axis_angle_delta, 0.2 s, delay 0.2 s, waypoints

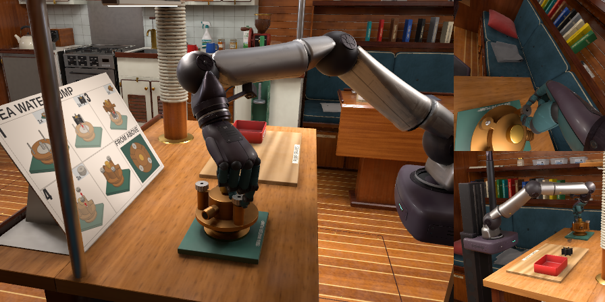R 485 374 112, 1 1 -100, -78 62 -1, 10, tips 16 29 124, 16 62 126, 7 45 63, -10 42 56, -22 42 51. Base. Camera 342 964 432, 25 -90 -36, -96 -27 1

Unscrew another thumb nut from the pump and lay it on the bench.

position: 0.0 -0.2 0.1; rotation: -0.01 0.03 -1.00 22.9; gripper: 2.0; thumb: 0.0 -0.7 0.0; index: 0.0 0.8 0.0; middle: 0.0 0.0 0.2; ring: 0.0 -0.1 0.1; little: 0.0 0.0 0.0
base: 0.0 0.0 0.0
